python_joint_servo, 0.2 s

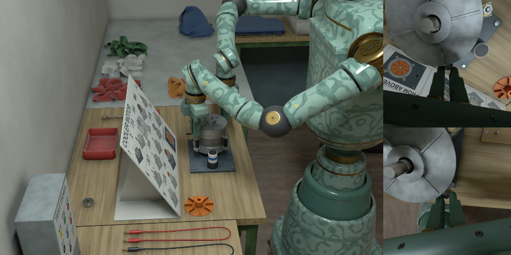R joints 98 15 -110 98 113 -83 89, 435 -30 117, -1 1 -100, 31 -95 -1, 9. L joints 62 8 -51 74 95 -134 -66, 543 69 119, 1 -1 -100, -30 95 -1, 9. Torso joints 328. Base. Camera 635 1354 946, -5 -84 -53, -100 7 -1
right.servo_j([1.715, 0.266, -1.918, 1.712, 1.965, -1.450, 1.549])
right.gripper.move(0.009)
left.servo_j([1.089, 0.136, -0.884, 1.290, 1.660, -2.342, -1.149])
left.gripper.move(0.009)
torso.move(0.328)
base.move(0.000, 0.000, 0.000)

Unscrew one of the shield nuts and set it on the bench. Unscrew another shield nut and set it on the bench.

right.servo_j([1.685, 0.279, -1.879, 1.707, 1.962, -1.498, 1.253])
right.gripper.move(0.007)
left.servo_j([1.097, 0.152, -0.907, 1.302, 1.672, -2.328, -0.831])
left.gripper.move(0.007)
